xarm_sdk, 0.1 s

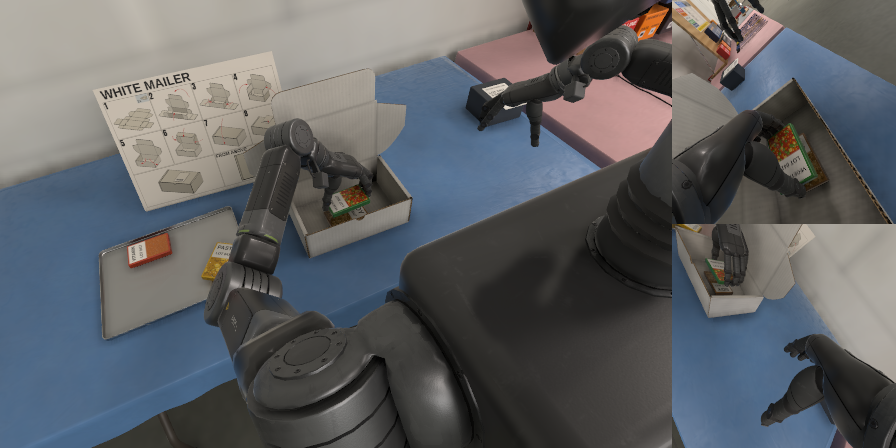R 422 -360 931, 0 1 -100, 86 50 0, 96, tips 15 -10 124, 21 105 125, 4 104 126, -12 105 121, -28 103 103. L 498 -2 828, 0 0 -100, 0 100 0, 90, tips 15 6 125, 21 -98 126, 4 -99 125, -12 -99 122, -27 -94 107. Base. Camera -39 228 1454, 59 -22 -77, -41 -91 -6
right.set_servo_cartesian([422.3, -360.4, 930.6, 179.9, -0.3, 120.3])
right.set_gripper_position(850)
right.move_thumb(14.8, -10.3, 123.6)
right.move_index(20.9, 104.6, 124.6)
right.move_middle(4.3, 104.0, 125.7)
right.move_ring(-12.4, 104.7, 121.5)
right.move_little(-28.2, 103.1, 102.9)
left.set_servo_cartesian([498.4, -2.4, 828.2, 179.9, 0.0, 180.0])
left.set_gripper_position(793)
left.move_thumb(14.6, 6.1, 124.6)
left.move_index(21.4, -98.3, 125.6)
left.move_middle(4.0, -98.7, 125.4)
left.move_ring(-12.4, -98.7, 121.9)
left.move_little(-27.3, -94.3, 107.3)
base.move(0.0, 0.0, 0.0)

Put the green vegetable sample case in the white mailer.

right.set_servo_cartesian([422.2, -360.5, 930.7, 179.9, -0.4, 120.3])
right.move_thumb(14.8, -10.2, 123.7)
right.move_index(20.9, 105.1, 124.4)
right.move_middle(4.4, 104.2, 125.7)
right.move_ring(-12.3, 104.7, 121.5)
right.move_little(-27.8, 103.7, 102.2)
left.set_servo_cartesian([498.7, -2.4, 800.1, 180.0, 0.2, 180.0])
left.set_gripper_position(664)
left.move_thumb(15.1, -29.9, 125.6)
left.move_index(20.1, -77.5, 127.4)
left.move_middle(4.6, -87.8, 125.4)
left.move_ring(-12.6, -92.1, 122.4)
left.move_little(-27.2, -94.8, 106.8)
